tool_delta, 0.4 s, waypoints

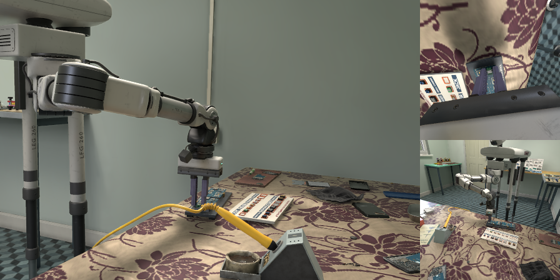R -19 290 1040, -1 100 0, -97 -1 22, 15. Base. Camera 332, 0 12 99, 100 -4 0

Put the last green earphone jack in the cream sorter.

R500499501500500500494 B500500500
